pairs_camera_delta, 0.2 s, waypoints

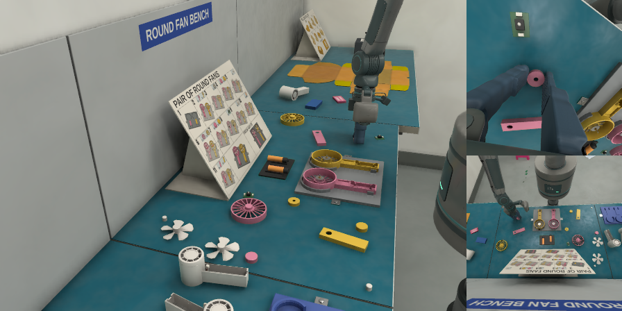R 414 -52 1329, 0 94 35, -23 34 -91, 29. Base. Camera 594, -3 -89 -46

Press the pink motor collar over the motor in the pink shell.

position x=-3 y=-14 z=-12 rotation rx=+0.0 ry=-0.2 rz=-0.1 grip=-10 | base forward=+0 left=+0 turn_left=+0.0
